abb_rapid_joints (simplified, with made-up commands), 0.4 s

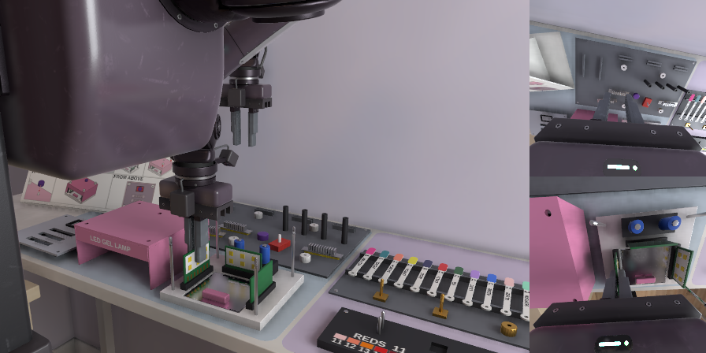R joints 102 -8 -122 113 -55 -1 21, 270 49 58, -2 0 -100, 10 -99 0, 3. L joints 115 24 -126 84 -66 25 -23, 555 159 188, 0 -1 -100, 15 -99 1, 26. Torso joints 740. Base. Camera -236 -415 375, 81 53 -27, 55 -83 1
T_ROB_R: MoveAbsJ [102.0,-7.6,-121.6,113.0,-54.6,-0.6,21.0], v10, fine, tool0;
T_ROB_R: g_MoveTo 3.3;
T_ROB_L: MoveAbsJ [114.8,23.8,-126.4,84.3,-66.0,25.0,-22.7], v10, fine, tool0;
T_ROB_L: g_MoveTo 26.3;
Set_torso [739.7];
Set_base [0.0,0.0,0.0];

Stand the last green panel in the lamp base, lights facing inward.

T_ROB_R: MoveAbsJ [101.8,-8.2,-121.7,113.0,-54.8,-1.5,21.5], v10, fine, tool0;
T_ROB_R: g_MoveTo 0.2;
Set_base [0.0,-0.1,0.0];
